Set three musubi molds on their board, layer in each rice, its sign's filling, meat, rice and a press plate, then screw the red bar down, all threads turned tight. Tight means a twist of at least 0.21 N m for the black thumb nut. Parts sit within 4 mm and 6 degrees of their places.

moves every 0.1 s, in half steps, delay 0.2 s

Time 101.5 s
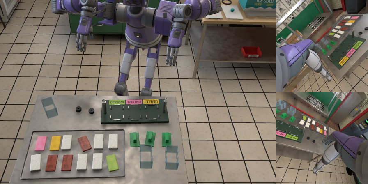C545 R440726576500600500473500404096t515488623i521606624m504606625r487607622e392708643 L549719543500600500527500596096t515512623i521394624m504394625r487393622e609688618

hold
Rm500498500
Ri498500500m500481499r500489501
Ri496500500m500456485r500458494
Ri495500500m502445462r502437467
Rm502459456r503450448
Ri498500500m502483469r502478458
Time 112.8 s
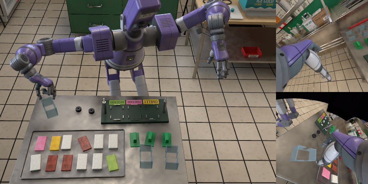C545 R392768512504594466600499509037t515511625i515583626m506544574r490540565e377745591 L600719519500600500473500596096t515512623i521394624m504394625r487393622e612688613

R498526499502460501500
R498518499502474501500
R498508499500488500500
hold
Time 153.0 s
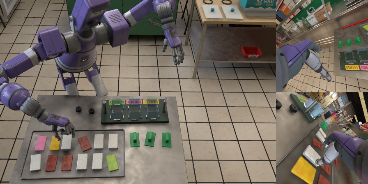C545 R423783462521591465597482514034t515513625i515581626m506544574r490540566e333741520 L548719542500600500450500587096t515512623i521394624m504394625r487393622e537688637

hold
R501506503
R501512503
R498524504500502500500
R498528504
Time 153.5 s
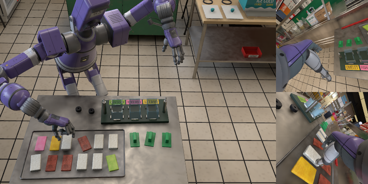C545 R423783463521591465597483514034t515513625i515581626m506544574r490540566e333741520 L548719542500600500450500587096t515512623i521394624m504394625r487393622e537688637

R499526502
R502518501
R506510501
R513508502
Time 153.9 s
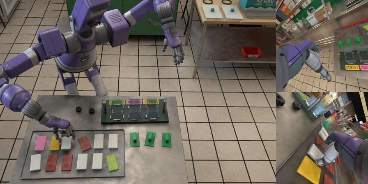C545 R423788463521591465598483513034t515513625i515581626m506544574r490540566e333742521 L548719542500600500450500587096t515512623i521394624m504394625r487393622e537688637

hold
R506502501i500499500
R500490500
R500482500499500502500t500501500
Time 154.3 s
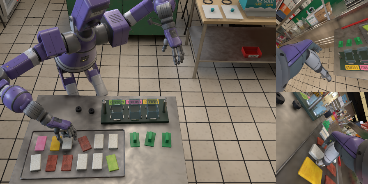C545 R424790464521591465598483513035t514512624i515581626m506544574r490540566e334743520 L548719542500600500450500587096t515512623i521394624m504394625r487393622e537688637

R501482498500502509500
R503486499499506515500
R504490497499508520500e514498485
R503492499499508520500
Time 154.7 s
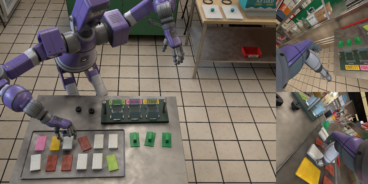C545 R424788463520592465598484513034t515513625i515580626m506544574r490540566e334743519 L548719542500600500450500587096t515512623i521394624m504394625r487393622e537688637

R504492497499506515500
R503498499499504511500
R501498498
R500500500499502502500
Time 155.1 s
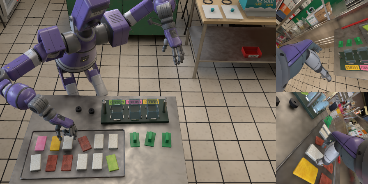C545 R424785463505593464600498507034t515513625i515580626m506544574r490540566e337743516 L548719542500600500450500587096t515512623i521394624m504394625r487393622e537688637

hold
hold
hold
R500512500
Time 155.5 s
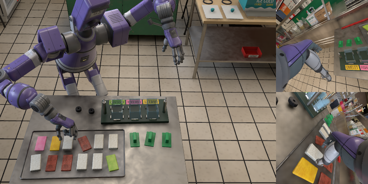C545 R424785463502593463600500506034t515513625i515580626m506544574r490540566e338744516 L548719542500600500450500587096t515512623i521394624m504394625r487393622e537688637

R500524500500502500500
R500534500
R500536500
R501526498
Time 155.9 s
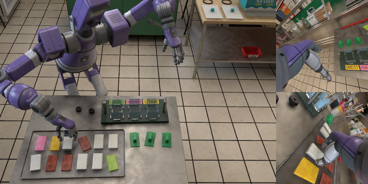C545 R424788463502593463600500505034t515513625i515580626m506544574r490540566e338744516 L548719542500600500450500587096t515512623i521394624m504394625r487393622e537688637

R500514500
hold
R498504499
hold
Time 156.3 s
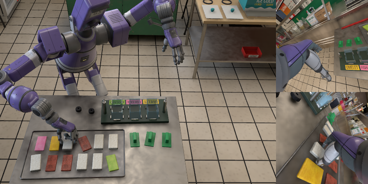C545 R424793463502593463600500505033t515513625i515580625m506544574r490540566e338745516 L548719542500600500450500587096t515512623i521394624m504394625r487393622e537688637

hold
R500498500t500504500i500495500
R500492500
R501490498t500505500i500495500
Rt500504500i500495500
R500498500t500501500i500498500
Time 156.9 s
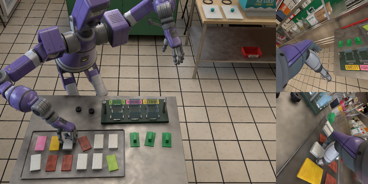C545 R424792463502593463600500505029t515516625i515576625m506544574r490540566e338745516 L548719542500600500450500587096t515512623i521394624m504394625r487393622e537688637

Rt500504499i500494499m500500498r500500499
Rm500500497r500500497
Rt501506499i501494499m500500497
Rm500500497r500500497
Rm500500497r500501497
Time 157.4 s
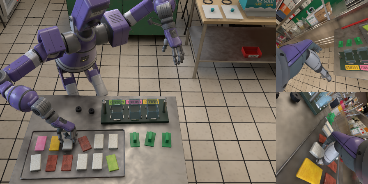C545 R424791463502593463600500505027t515517624i515574625m506544572r490540564e338745516 L548719542500600500450500587096t515512623i521394624m504394625r487393622e537688637

Rt500506499m500500497
R500496500
R500492500
R500484500
R502474501
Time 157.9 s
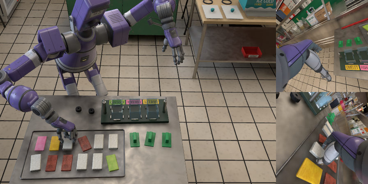C545 R424791463502593463600500505026t515518624i515574625m506544568r490541560e338745516 L548719542500600500450500587096t515512623i521394624m504394625r487393622e537688637

R510450507
R526428515
R552426530
R574442545
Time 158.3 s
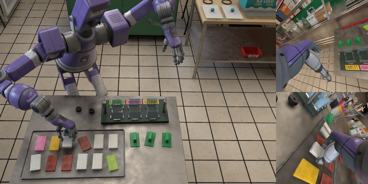C545 R425786463502593463600500505026t515518624i515574625m506544568r490541560e338744516 L548719542500600500450500587096t515512623i521394624m504394625r487393622e537688637

R591464556e559512457
R596478558
R597486561
R599488562
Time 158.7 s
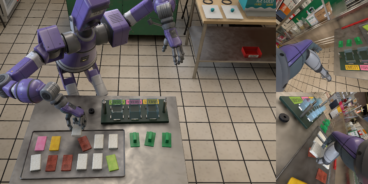C545 R439773471502593463600500505026t515518624i515574625m506544568r490541560e347746509 L548719542500600500450500587096t515512623i521394624m504394625r487393622e537688637

R598488559
R600488560
R599486562
R599486562e611498478
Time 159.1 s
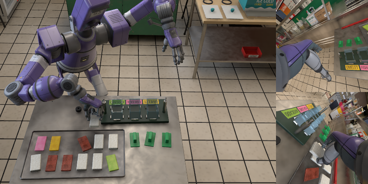C545 R459771484501593463600500505026t515518624i515574625m506544568r490541560e365749500 L548719542500600500450500587096t515512623i521394624m504394625r487393622e537688637

R597486561e609492487
R599486562e614490494
R598488559e610492503
R598488559e611486510
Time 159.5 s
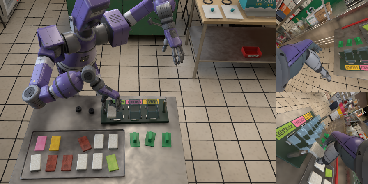C545 R479768496501593463600501505026t515518624i515574625m506544568r490541560e388750496 L548719542500600500450500587096t515512623i521394624m504394625r487393622e537688637

R591494556
R578504549
R549514531
R521522512
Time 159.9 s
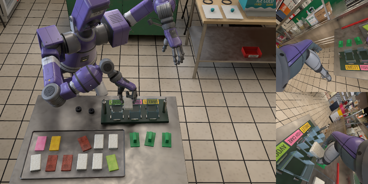C545 R499766508501593463600501505026t515518624i515574625m506544568r490541560e410747497 L548719542500600500450500587096t515512623i521394624m504394625r487393622e537688637

R502518501
hold
hold
R500500500
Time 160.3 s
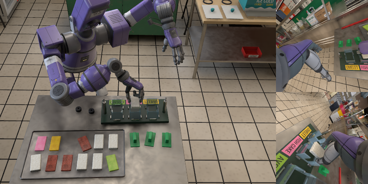C545 R506769512501593463600501505026t515518624i515574625m506544568r490541560e417749500 L548719542500600500450500587096t515512623i521394624m504394625r487393622e537688637

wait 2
R500512500
R498524499
R498540499
R501548498
